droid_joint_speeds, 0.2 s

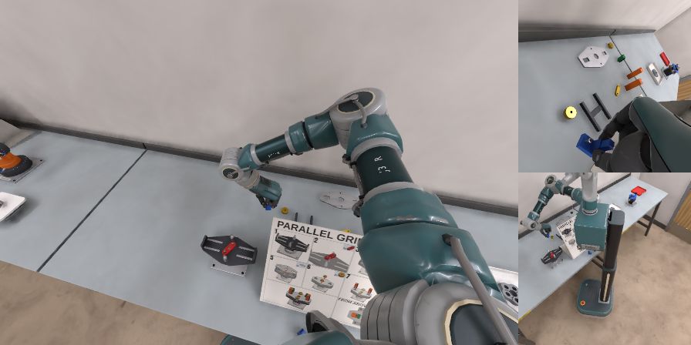R joints 90 32 -121 96 -91 96 -13, 447 -189 927, -17 6 -98, -27 -96 -1, 1, tips 15 36 124, 16 60 125, 7 45 63, -10 42 56, -22 42 51. Torso joints 800. Base. Camera 127 -31 1517, 60 -23 -76, -36 -93 0

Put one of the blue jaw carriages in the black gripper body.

[0.09, -0.42, -0.03, 0.26, -0.35, 0.02, -0.44, 1.00, 0.000, 0.000, 0.000, 0.000, 0.000, 0.000, 0.000, 0.000, 0.000, 0.000, 0.000, 0.000, 0.000, 0.000, 0.000, 0.003, 0.000, 0.000, 0.00]
